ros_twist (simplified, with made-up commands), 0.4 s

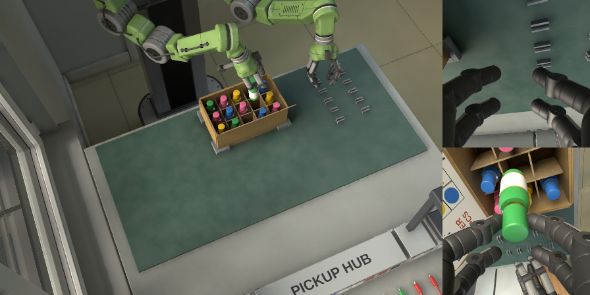R 439 160 237, 11 37 -92, -96 28 0, 19, tips 19 -18 146, 18 17 147, -18 23 147, -18 -24 147. L 485 388 158, 39 -10 -92, 25 97 0, 29, tips 18 23 146, 18 -23 147, -18 -24 147, -18 24 147. Base. Camera 1333 -285 1647, -45 15 -88, 39 92 -4

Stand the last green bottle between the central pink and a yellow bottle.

right_twist: {linear: {x: -0.010, y: 0.023, z: -0.002}, angular: {x: 0.00, y: -0.01, z: 0.03}}
right_gripper: {position: 0.004}
right_thumb: {thumb_x: 0.000, thumb_y: 0.000, thumb_z: 0.000}
right_index: {index_x: 0.000, index_y: 0.000, index_z: 0.000}
right_middle: {middle_x: 0.000, middle_y: 0.000, middle_z: 0.000}
right_ring: {ring_x: 0.000, ring_y: 0.000, ring_z: 0.000}
left_twist: {linear: {x: 0.000, y: -0.001, z: 0.000}, angular: {x: 0.00, y: 0.00, z: 0.00}}
left_gripper: {position: 0.030}
left_thumb: {thumb_x: 0.000, thumb_y: 0.000, thumb_z: 0.000}
left_index: {index_x: 0.000, index_y: 0.000, index_z: 0.000}
left_middle: {middle_x: 0.000, middle_y: 0.000, middle_z: 0.000}
left_ring: {ring_x: 0.000, ring_y: 0.000, ring_z: 0.000}
cmd_vel: {linear: {x: 0.000, y: 0.000}, angular: {z: 0.000}}
